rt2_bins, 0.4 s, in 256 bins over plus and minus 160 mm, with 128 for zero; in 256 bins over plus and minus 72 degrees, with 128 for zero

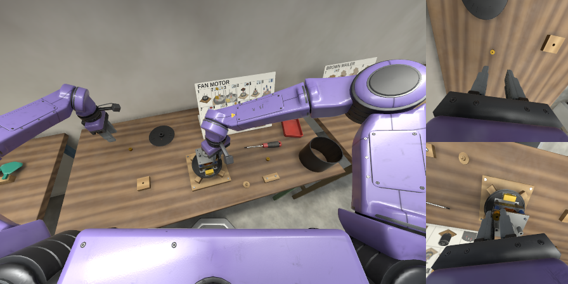R 397 -10 168, -1 0 -100, -60 80 0, 17. L 502 451 172, 1 0 -100, -97 -26 -1, 38. Base. Head 0 57. Camera 119 0 713, 54 0 -84, 0 -100 0

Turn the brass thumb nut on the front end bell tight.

0 127 128 128 127 128 43 255 128 128 128 128 128 128 153 128 128 128 128 128
